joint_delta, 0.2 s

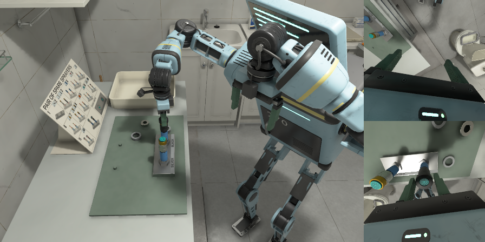R joints -8 112 33 116 105 -79 -111, 425 -396 169, 0 0 -100, -53 -85 0, 47. L joints 150 10 -76 76 119 -115 76, 431 23 450, 0 0 -100, 0 100 0, 110. Torso joints 398. Base. Camera 955 336 912, -50 -58 -64, -75 66 0

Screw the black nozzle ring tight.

R491495512501495494257489 B500500500
